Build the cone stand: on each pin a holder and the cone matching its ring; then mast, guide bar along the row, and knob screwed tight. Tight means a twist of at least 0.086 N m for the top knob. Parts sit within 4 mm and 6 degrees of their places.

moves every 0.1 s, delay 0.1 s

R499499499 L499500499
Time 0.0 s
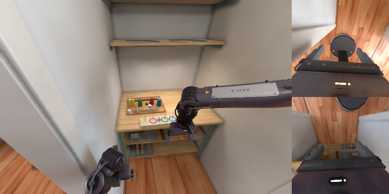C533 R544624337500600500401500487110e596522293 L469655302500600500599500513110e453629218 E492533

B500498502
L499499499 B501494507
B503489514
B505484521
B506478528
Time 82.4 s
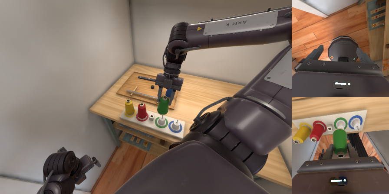C545 R523593334486593465593500464045e587506308 L431651274500600500573500568110e466624197 E457545

hold
hold
R500498498
hold
hold
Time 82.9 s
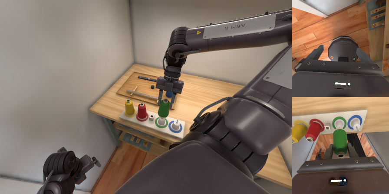C545 R523594333487593465594500465045e588506308 L431651273500600500573500568110e467624196 E457545

hold
hold
hold
R500509498
R500519498
R500526499
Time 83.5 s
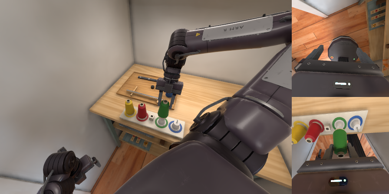C545 R523599333487593465594500465045e588508310 L431651273500600500573500568110e467624196 E457545

R500529499
R500528499
R500524498
R500516498
R500508499501500500516
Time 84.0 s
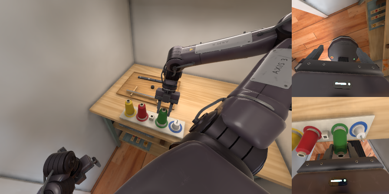C545 R523612333487593464594500465045e587513315 L431651273500600499573500568110e467624196 E457545

R500503499
hold
hold
hold
hold
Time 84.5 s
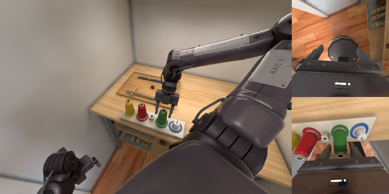C545 R523614333487593465594500465061e587515317 L431651273500600499573500568110e467624196 E457545

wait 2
R500489498
R501476499
R502465503500501500500
R504461509500503500506
R508472524500506500500
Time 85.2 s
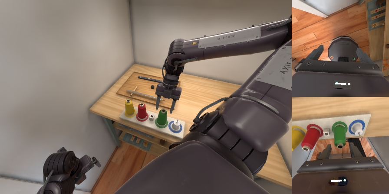C545 R524603335487593465593500464061e588511313 L431651273500600500573500568110e467624196 E457545

R513486539500510500500
R516497546500512500500
R517501547501513499500
R517502545501513499500e486499515
R517501545501512500500
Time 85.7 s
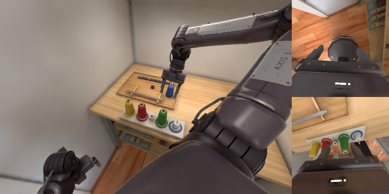C545 R533598360480593470583500443067e582507315 L431651273500600499573500568110e466624196 E457545

R517501545501512500500
R516502545500513500500
R516502544500512500500
R514501539500510500500
R510499529500508501500
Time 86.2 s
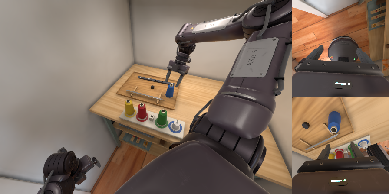C545 R541599384473593474568499427067e572510326 L431651273500600499573500568110e467624196 E457545

R507499518501506501500
R504499508501503500500
hold
hold
hold
